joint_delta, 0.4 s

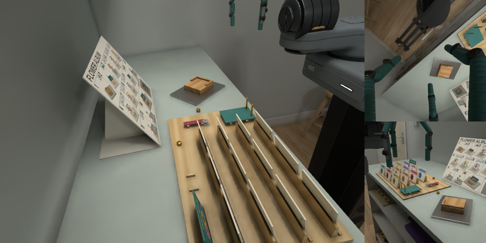R joints 5 87 11 102 -22 78 -114, 208 -332 247, 0 0 -100, 0 100 0, 128. Torso joints 791. Camera 606 514 461, -9 -81 -58, -98 17 -9

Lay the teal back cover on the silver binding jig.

R485515504484495514495500 T463
